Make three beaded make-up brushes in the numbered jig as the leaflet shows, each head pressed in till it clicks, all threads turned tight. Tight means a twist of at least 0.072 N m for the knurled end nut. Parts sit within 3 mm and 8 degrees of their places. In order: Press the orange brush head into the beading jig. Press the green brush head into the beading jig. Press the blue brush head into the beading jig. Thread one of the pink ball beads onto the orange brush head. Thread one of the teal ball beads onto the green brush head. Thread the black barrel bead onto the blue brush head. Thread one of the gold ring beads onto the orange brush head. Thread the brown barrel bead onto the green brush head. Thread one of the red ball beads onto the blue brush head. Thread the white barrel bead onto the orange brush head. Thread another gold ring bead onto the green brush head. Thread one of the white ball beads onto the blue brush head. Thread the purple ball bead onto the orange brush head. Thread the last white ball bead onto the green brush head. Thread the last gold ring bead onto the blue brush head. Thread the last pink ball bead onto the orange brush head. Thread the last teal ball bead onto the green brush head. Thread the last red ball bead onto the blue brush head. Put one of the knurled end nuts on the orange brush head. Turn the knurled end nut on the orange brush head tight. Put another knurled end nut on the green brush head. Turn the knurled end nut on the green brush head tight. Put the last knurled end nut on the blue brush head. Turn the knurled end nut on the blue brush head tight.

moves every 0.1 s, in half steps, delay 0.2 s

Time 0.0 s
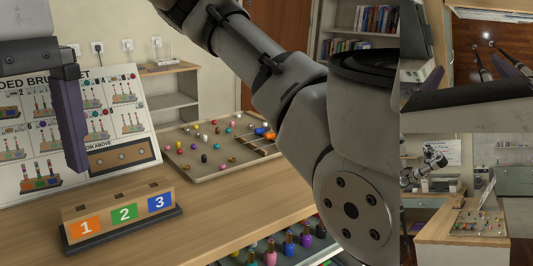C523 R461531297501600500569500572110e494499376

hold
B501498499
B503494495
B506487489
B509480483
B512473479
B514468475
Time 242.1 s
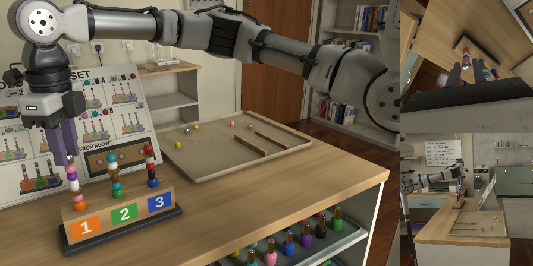C523 R437566375500600500507500600027e511517426

R500500500500386497500e497510500
R500500500501386498500
R500500500501386498500e500506500
R500500500501386498500
R500500500500386497500e500504500
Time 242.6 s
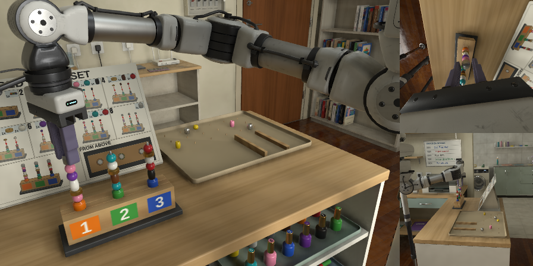C523 R437566375500600500424500565027e510520426

R500500500500386497500
R500500500501386498500
R500500500501384498500e499510502
R500500500500384497500
R500500500500386497500e500504500
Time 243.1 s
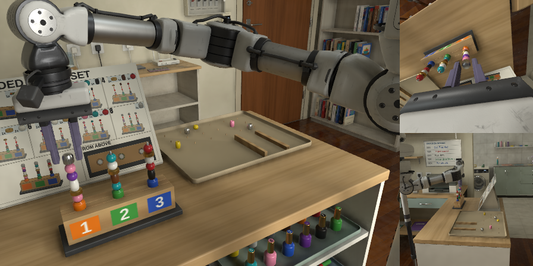C523 R437566375500600500409500458027e509522426

R500502500500386497500
R499500502500386500500e502502501
R500500500498386499500
R500498500501392498484
R500500500501426498500e498500499
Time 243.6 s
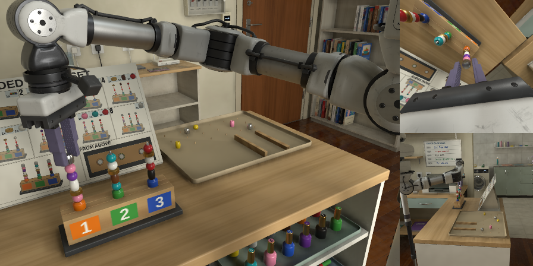C523 R436566375500600500490500400027e509524426

R500500500500464500500
R500500500500488500500
R500500500
hold
hold
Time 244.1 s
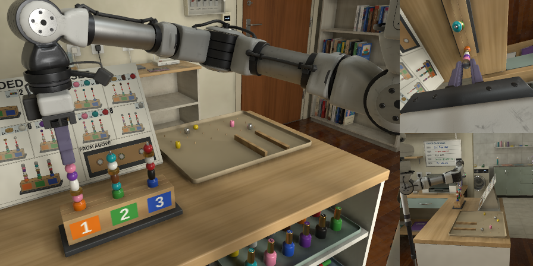C523 R437565375500600500545500411018e509524426

R500500500500500500504
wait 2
R500500500500546500500
R500500500499592502500e502496501
R500500500499614502500
R500500500500614503500e502494501
R500500500500614503500
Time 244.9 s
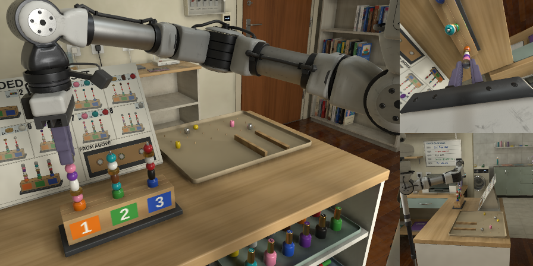C523 R437565375500600500515500401018e509524426

R500500500500614503500e502492501
R500500500499614502500
R500500500499614502500e503486500
R500500500499614502500
R500500500500616503500
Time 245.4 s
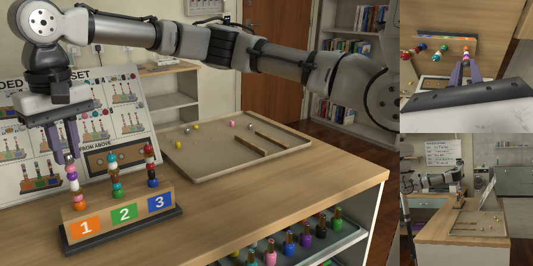C523 R437565375500600500423500437018e509523426

R500500500500616503500e502494501
R498500499500614503500e503486500
R498500499500614503500
R500500500500614503500e503490500
R499500502499614504500
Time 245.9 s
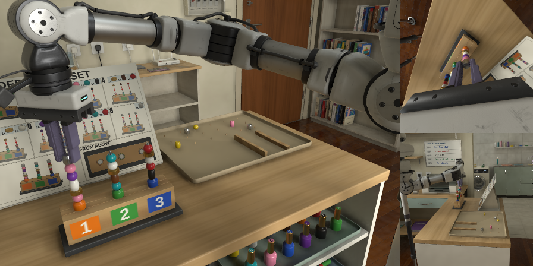C523 R437566375500600500406500535018e510520426

R499500502499614504500e504486501
R500500500499616502500
R500500500499616502500e501486498
R498500499500614503500
R498500499500614503500e504484498
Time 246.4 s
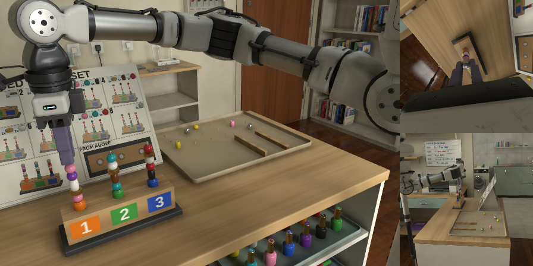C523 R437566375500600500482500598018e511518426

R500500500499614502500
R500500500499614502500e504484498
R500500500500614503500
R500500500500614503500e504482498
R500500500500614503500
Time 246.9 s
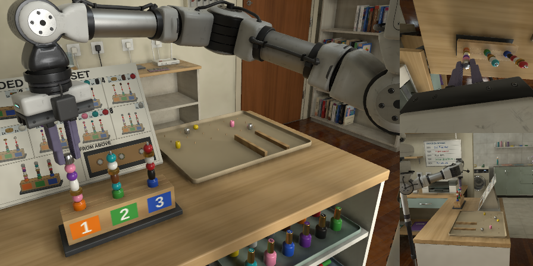C523 R437566375500600500576500565018e511514425

R500500500500616503500e505480496
R500500500500614503500
R500500500500608503510e505480496
R497500500499574502509
hold
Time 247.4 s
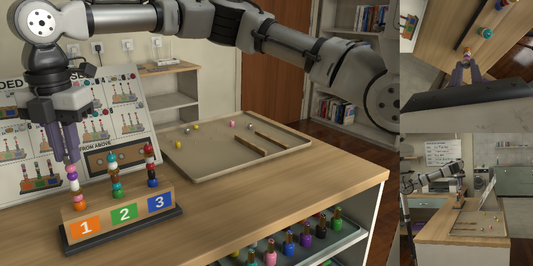C523 R437566375501600501595500468018e512509424

R500500500500466500500
R500500500500414500500e499512504
R500500500500390500500
R500500500501386498500e498514503
R500502500501386498500
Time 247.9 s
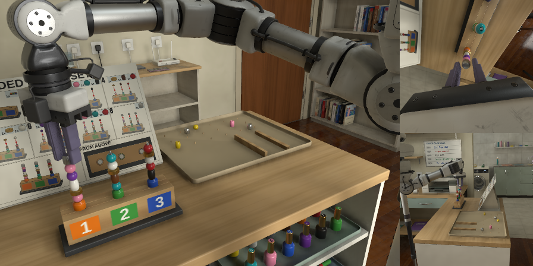C523 R437566375500600500593500464027e512509424

R500500500500386497500e496514502
R500500500500386497500
R500500500501386498500
R500500500501384498500e496516502
R500500500500386497500
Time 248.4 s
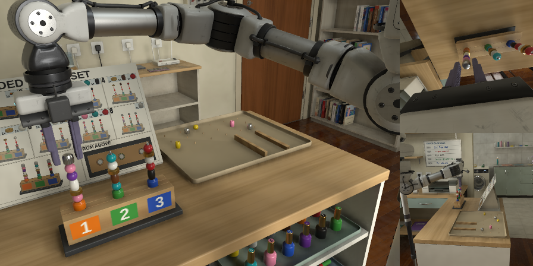C523 R436566375500600500579500562027e511514425

R500500500500386497500e497510500
R500502500500386497500
R500500500501386498500e497510500
R500500500501386498500
R500500500501384498500e497510500
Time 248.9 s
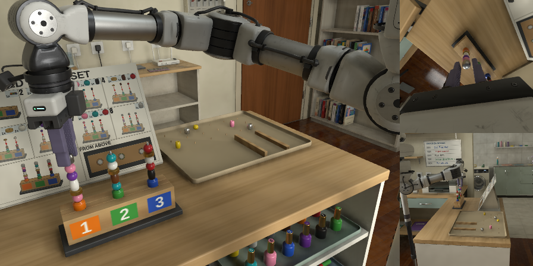C523 R437566375500600500497500600027e511518426

R500500500500384497500
R500500500501386498500e498504499
R500500500501386498500
R500500500500386497500e500506500
R500500500500386497500
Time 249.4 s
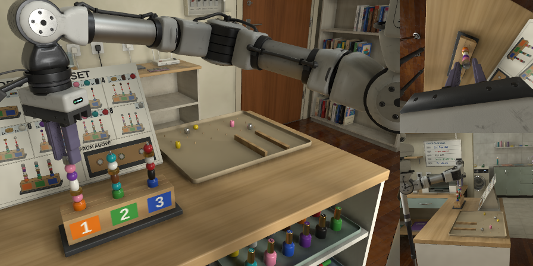C523 R436566375500600500408500538027e510521426

R500500500501386498500e500504500
R500500500501386498500
R500500500500386497500e500504500
R500500500500386497500
R500500500501386498500
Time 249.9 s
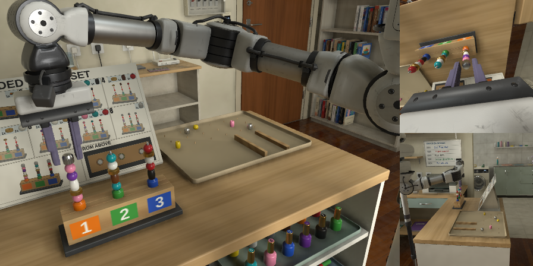C523 R437566375500600500420500440027e509522426

R500500500500386500500e499506502
R500500500500386497500
R500500500500392497481e500502500
R500502500498426499500
R499500502500462500500
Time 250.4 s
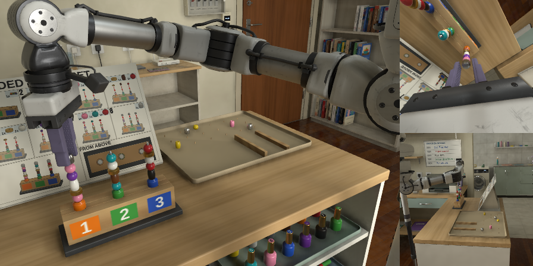C523 R437565375500600500511500401027e509524426

hold
hold
hold
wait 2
R500500500500546500500
R500500500500592503500e502494501
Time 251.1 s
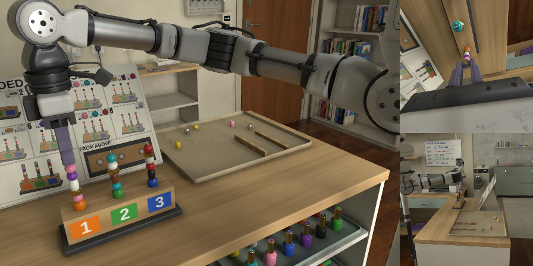C523 R436566375500600500545500411018e509525426

R500500500500612503500
R500500500500614503500e502494501
R500500500499616502500
R500500500499616502500e502492501
R500500500499614502500
